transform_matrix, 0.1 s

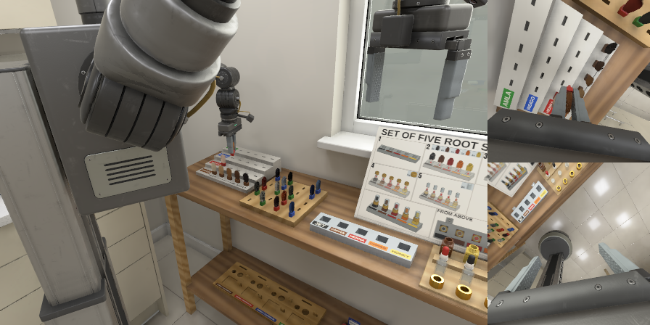R 430 -324 472, 0 0 -100, 0 -100 0, 110. L 428 451 128, 0 0 -100, -76 -65 0, 11. Base. Camera 54 -639 584, 33 85 -41, 92 -38 -6
right matrix: 1.000 -0.001 0.000 0.430 -0.001 -1.000 0.001 -0.324 0.000 -0.001 -1.000 0.472; gripper: 0.110
left matrix: 0.654 -0.757 0.000 0.428 -0.757 -0.654 -0.002 0.451 0.001 0.001 -1.000 0.128; gripper: 0.011
base: 0.000 0.000 0.000

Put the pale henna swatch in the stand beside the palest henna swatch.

right matrix: 1.000 -0.001 0.000 0.430 -0.001 -1.000 0.001 -0.324 0.000 -0.001 -1.000 0.471
left matrix: 0.490 -0.872 0.000 0.426 -0.872 -0.490 -0.002 0.471 0.001 0.001 -1.000 0.124; gripper: 0.000
